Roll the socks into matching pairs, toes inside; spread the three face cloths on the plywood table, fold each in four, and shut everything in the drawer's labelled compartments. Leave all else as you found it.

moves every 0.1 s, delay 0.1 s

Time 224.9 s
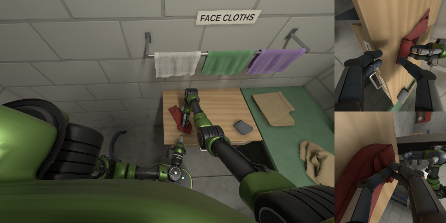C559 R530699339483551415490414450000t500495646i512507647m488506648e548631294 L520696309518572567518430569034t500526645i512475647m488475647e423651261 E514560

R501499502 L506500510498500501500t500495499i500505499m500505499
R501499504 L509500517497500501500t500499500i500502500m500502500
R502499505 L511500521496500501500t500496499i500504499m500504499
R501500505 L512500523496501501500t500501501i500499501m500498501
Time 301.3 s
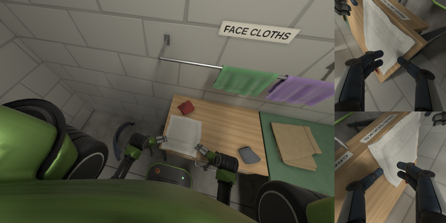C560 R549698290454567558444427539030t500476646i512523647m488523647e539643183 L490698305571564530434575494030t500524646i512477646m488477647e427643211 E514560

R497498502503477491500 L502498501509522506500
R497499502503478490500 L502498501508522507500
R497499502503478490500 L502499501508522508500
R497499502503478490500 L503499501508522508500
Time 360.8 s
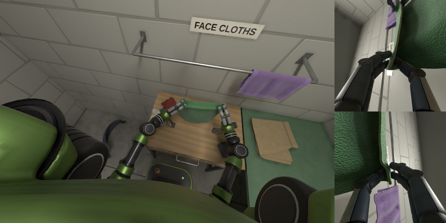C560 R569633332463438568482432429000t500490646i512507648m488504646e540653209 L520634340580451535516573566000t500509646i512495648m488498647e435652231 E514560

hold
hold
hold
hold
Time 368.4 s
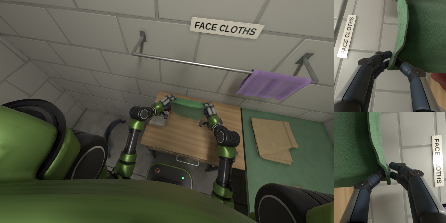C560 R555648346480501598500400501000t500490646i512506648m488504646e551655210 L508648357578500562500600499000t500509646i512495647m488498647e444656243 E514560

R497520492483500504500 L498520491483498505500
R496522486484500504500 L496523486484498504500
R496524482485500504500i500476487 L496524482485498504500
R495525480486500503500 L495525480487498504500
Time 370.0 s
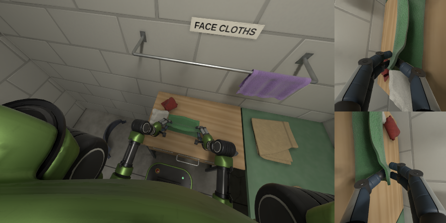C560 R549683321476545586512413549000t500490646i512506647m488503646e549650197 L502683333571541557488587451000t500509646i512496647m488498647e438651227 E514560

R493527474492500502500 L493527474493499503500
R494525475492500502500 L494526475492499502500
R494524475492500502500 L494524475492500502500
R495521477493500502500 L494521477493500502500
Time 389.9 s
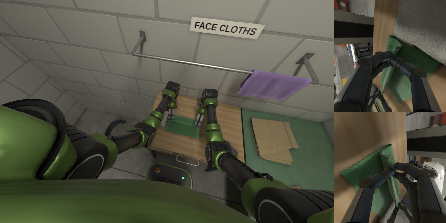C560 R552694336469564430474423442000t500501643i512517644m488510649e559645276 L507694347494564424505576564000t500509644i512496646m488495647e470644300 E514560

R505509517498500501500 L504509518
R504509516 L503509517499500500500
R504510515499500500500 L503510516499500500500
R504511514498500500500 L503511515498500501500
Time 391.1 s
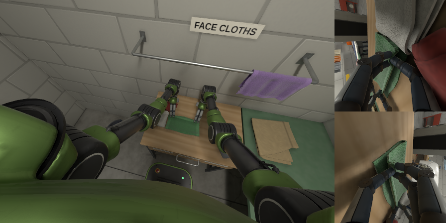C560 R555702347467559426476419446000t500501643i512517644m488510649e562631296 L510702359494559419504581559000t500508644i512496646m488495647e477629318 E514560

hold
L499499499
R500500498t500521486m500470484 Lt500475486i500520489m500521489
R500499497t500511493i500495499m500480490 L499498498501500500500t500485492i500511494m500512493
R499497495501500499500t500491500i500499502m500499496 L499498497502500500500t500501498i500495498m500496498
R498495494502500499500t500479502i500502503m500509497 L499497496t500512501i500486500m500486500
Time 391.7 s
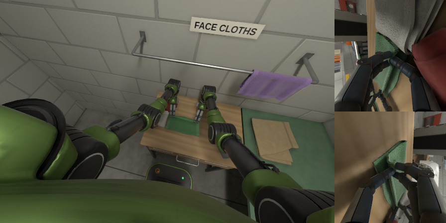C560 R555702347467559426476419446000t500501643i512518644m488510649e562631296 L510702359494559420504581559000t500508644i512495646m488494647e477629318 E514560

R497494493503500498500t500479503i500502503m500512498 L498496495503500500500t500514502i500484501m500485500
R497494493503500498500t500478502m500512498 L499495495503500500500t500514502i500486501m500486500
R497493494503500498500t500492501i500501500m500506500 L499496495504500500500t500510501i500494500m500494500
R498494495503500499500t500498500m500501500 L499496495503500499500t500505500i500499500m500499500
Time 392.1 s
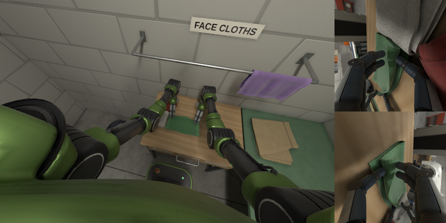C560 R554701346468561428475421444022t500480645i512520647m488519647e561635291 L509701358494561421504579561022t500520645i512481647m488481646e476633315 E514560

R498494496503500499500t500501500i500498499m500500501 L499497496503500499500
R499495496503500499500t500505499i500495499m500497499 L500497497503500499500t500501500
R499494497503500499500t500509497i500492498m500494498 L500497498504500500500t500499500
R499495497503500499500t500509497i500492498m500493498 L500497498504500500500t500498500
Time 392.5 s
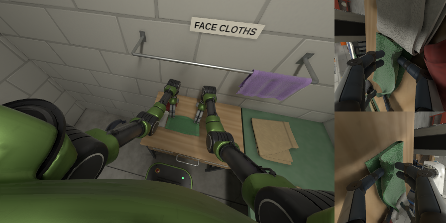C560 R554699345469565431473424441022t500479645i512517646m488520646e560638287 L509700357494565424505576565028t500525645i512480647m488480646e474636311 E514560

R499495498503500498500t500505499i500495499 L500497498504500500500t500497500
Rt500500501i500499500m500499500 L500497498503500500500t500497500
R499498498503500498500 L500498498503500500500
R500498499503500498500t500498501i500501501m500501501 L500498498504500500500
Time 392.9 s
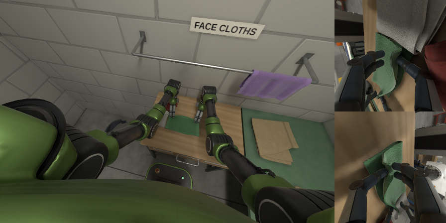C560 R554698344470567432472426439011t500485644i512512645m488515645e559640285 L509700357494568427505573568025t500522645i512480647m488480646e473638309 E514560

R500498499504501498500m500501501 L501498499505501499500
R500498501505501498500t500498501i500501501m500501501 L502499500505501499500
R501499502506501498500 L503499501506502499500
R502499504506501498500 L504499503506502499500
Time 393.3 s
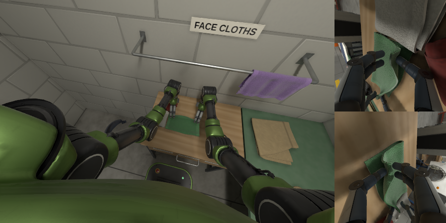C560 R554697345471571436470430435014t500483645i512513646m488516646e559641283 L510699357494572431506570571024t500521645i512480647m488480646e473640306 E514560

R503499506506501497500 L504499505506503499500
R504499508506501497500 L505499507506503500500
R504499509506501497500 L506499508506503500500
R504499509505501498500 L507499508506502499500
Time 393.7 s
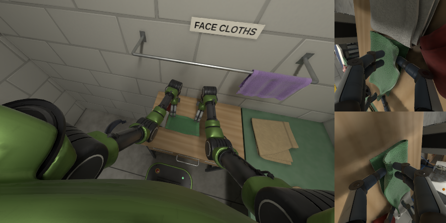C560 R555697347473576442467435431015t500482645i512513646m488516646e559642281 L511699359493576436509565576024t500521645i512480647m488480646e473640305 E514560

R504499508505501498500 L506499507506502499500
R503499507504501498500t500499500 L505499506505501499500
R502499505503501498500t500496500i500507500m500504500 L504499504504501500500
L502499502
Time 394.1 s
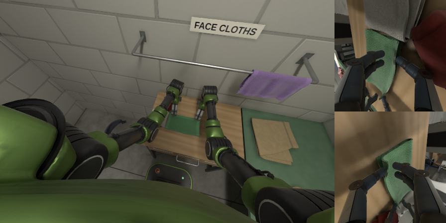C560 R556697350474580446465440428015t500482645i512513646m488516646e559642281 L513699362492580441511560579024t500521645i512480647m488480646e474640305 E514560

hold
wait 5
R499499498 L499499498
hold
hold
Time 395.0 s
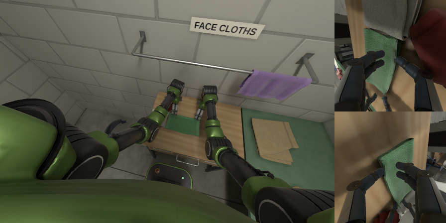C560 R556697351474581447464441428025t500479645i512520646m488520646e559642281 L514699363492581442511559580024t500521645i512480647m488480646e474640305 E514560

hold
R500498499t500498500i500502500m500502500 L500498499t500501500i500499500m500499500
R502497503t500494500i500506500m500506500 L502497500t500503500i500497500m500497500
R504495507 L504494502
R506493508 L507492503
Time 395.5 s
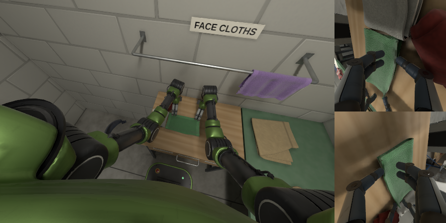C560 R556697351474581447464441428028t500477645i512522646m488522646e559642281 L514699362492581442511559580026t500522645i512479647m488479646e474640305 E514560

R506491505501501500500 L509490502500499500500
R505491495501506501500 L510489499500494503500
R503492483502511502500 L511488495500488507500
R501493470502516502500 L512487492501483510500
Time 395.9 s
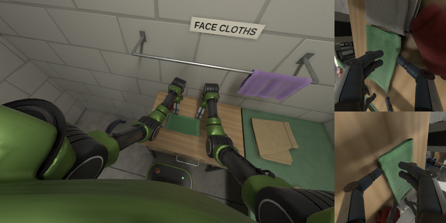C560 R558695353473581448463441428036t500473645i512526646m488526646e560641282 L517696363492581442509559580030t500524645i512477647m488477646e476639306 E514560

R500493461502517502500 L513488489501481511500
R502493456502518502500 L514490487502481510500
R505494455502517503500 L516493485503481510500
R510495454502517503500 L517495484505481510500
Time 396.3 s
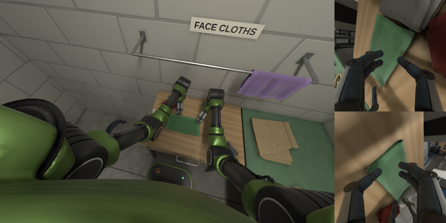C560 R558693342462581456451442435036t500473645i512526646m488526646e560648269 L521693360495581441486557581030t500524645i512477647m488477646e479638306 E514560

R515495454502517503500 L518496482505482511500
R520494456501517502500 L519497482506482510500
R524493460501517502500 L521498481507482510500
R528491463501516502500 L523500481509482509500
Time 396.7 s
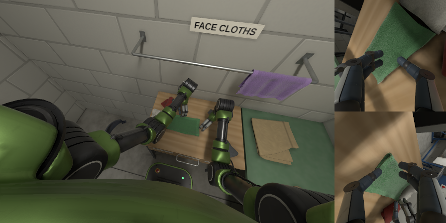C560 R563691327452581467441442444036t500473645i512526646m488526646e560653253 L527691355497584445462550578030t500524645i512477647m488477646e483638303 E514560

R531490467502516502500 L524501480510483509500
R534489471502516502500 L524502481511483509500
R535488475502516502500 L525503481511483509500
R535488480502515502500 L525504481512484508500
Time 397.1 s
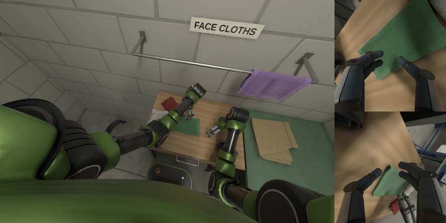C560 R571688318445581478433442454036t500473645i512526646m488526646e560655243 L534692350498588453444538574030t500524645i512477647m488477646e487638299 E514560

R534488484502515502500 L525505482513485507500
R531489487502515502500 L524506482515485506500
R530489488502515501500 L523507483515485506500
R528489490502515501500 L521508484516485506500
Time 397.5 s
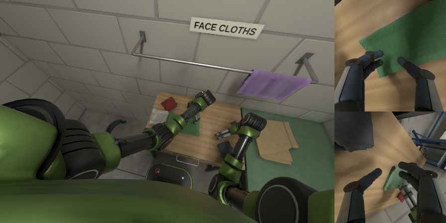C560 R584684311439579492427441466036t500473645i512526646m488526646e561656240 L544694344497595468427520565030t500524645i512477647m488477646e491638295 E514560

R525490492502514501500 L520509486516486505500
R523490494502514501500 L518510487517487504500
R521491496502514501500 L517510488517488504500
R519491498502513501500 L515510489516488503500
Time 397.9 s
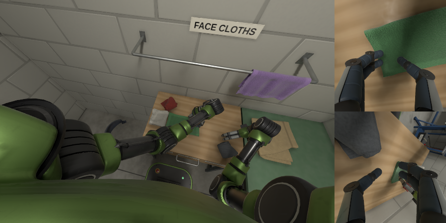C560 R591683308438578502424440476036t500473645i512526646m488526646e561657239 L548698339496598483417506555030t500524645i512477647m488477646e494638289 E514560

R516492500502512501500 L512509491515489503500
R512494501501510501500 L509508493513491502500
R508495501501507500500 L506506495510494502500
L503504497
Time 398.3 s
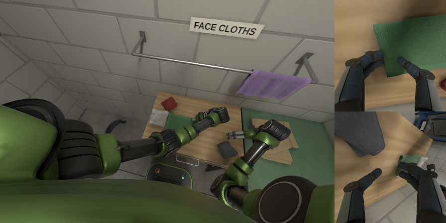C560 R598680308438577515422439487036t500473645i512526646m488526646e562657240 L554702336492600503409492542030t500524645i512477647m488477646e498637286 E514560

R501498500500502500500
hold
hold
hold
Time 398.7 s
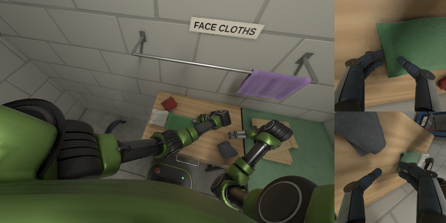C560 R599679308439577517421439490036t500473645i512526646m488526646e563656240 L555703335491599507408489539030t500524645i512477647m488477646e500636285 E514560

hold
hold
hold
R498499500
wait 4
R499499499 L501502500500499499500
L502506500499499499500
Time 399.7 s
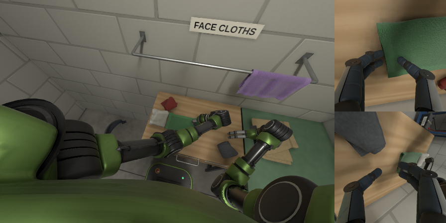C560 R599679309438577517421439490036t500473645i512526646m488526646e563656240 L555703335491599507408489539030t500524645i512477647m488477646e500636285 E514560

L502508500
L501509499
L500506499500500499500
L499502499
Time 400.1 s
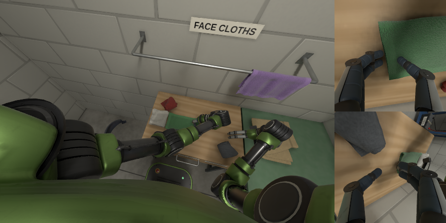C560 R599679308438577517421439490036t500473645i512526646m488526646e563656240 L556705336492599506408490538030t500524645i512477647m488477646e501635286 E514560

L499499499
hold
L499501499
Lt500499500
hold
